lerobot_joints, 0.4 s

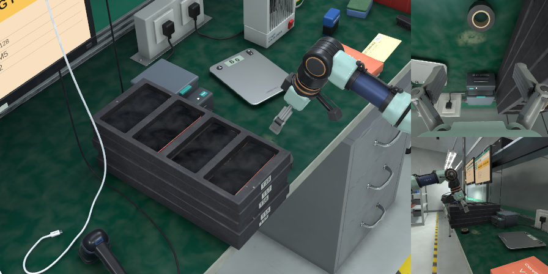R joints -4 -9 117 0 -86 0, 368 28 157, 37 3 -93, -7 100 0, 96. Torso joints 379. Base. Camera -311 1058 1277, 49 -53 -69, -77 -64 -5
{"j1.pos": -4.4, "j2.pos": -8.8, "j3.pos": 116.7, "j4.pos": -0.1, "j5.pos": -85.9, "j6.pos": 0.1, "grip.pos": 100, "t1.pos": 379.1, "forward.pos": 0.0, "left.pos": 0.0, "turn_left.pos": 0.0}

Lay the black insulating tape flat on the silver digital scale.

{"j1.pos": -4.4, "j2.pos": -8.7, "j3.pos": 117.1, "j4.pos": -0.1, "j5.pos": -86.5, "j6.pos": 0.1, "grip.pos": 100, "t1.pos": 337.8, "forward.pos": 0.0, "left.pos": 0.0, "turn_left.pos": 0.0}
